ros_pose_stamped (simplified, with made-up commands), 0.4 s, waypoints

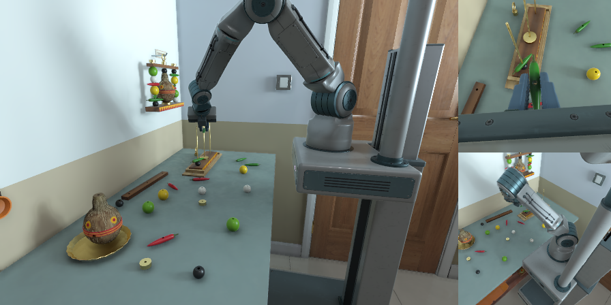R 546 -118 241, 17 -68 -71, -97 -25 0, 15. Base. Camera 229 862 434, 20 -94 -28, -98 -21 1
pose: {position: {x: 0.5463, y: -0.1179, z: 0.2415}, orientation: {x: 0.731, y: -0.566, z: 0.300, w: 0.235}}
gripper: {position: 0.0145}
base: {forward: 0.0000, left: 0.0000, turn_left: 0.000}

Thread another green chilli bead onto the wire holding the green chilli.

pose: {position: {x: 0.6057, y: -0.2029, z: 0.2665}, orientation: {x: 0.756, y: -0.531, z: 0.314, w: 0.221}}
gripper: {position: 0.0075}
base: {forward: 0.0001, left: 0.0000, turn_left: 0.000}
